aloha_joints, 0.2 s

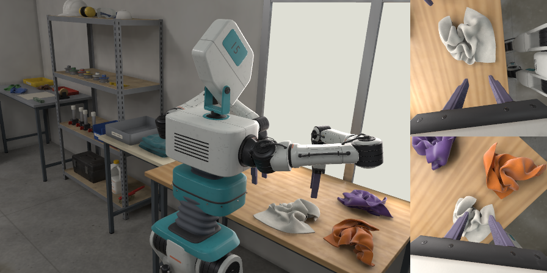R joints 124 69 -123 127 -84 76 116, 380 -282 170, 10 5 -99, -87 -48 -11, 60. L joints 108 4 -103 110 -83 75 9, 340 -43 160, 12 0 -99, -99 7 -12, 60. Torso joints 378. Base. Camera -963 -837 852, 72 62 -32, 66 -75 3
[1.894, 0.076, -1.792, 1.914, -1.446, 1.308, 0.160, 0.47, 2.164, 1.202, -2.152, 2.210, -1.469, 1.332, 2.018, 0.47, 0.378, 0.000, 0.000, 0.000]

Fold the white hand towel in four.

[1.833, -0.005, -1.833, 1.900, -1.496, 1.258, 0.225, 0.42, 2.061, 1.258, -2.151, 2.232, -1.548, 1.302, 1.883, 0.42, 0.378, 0.000, 0.000, 0.000]
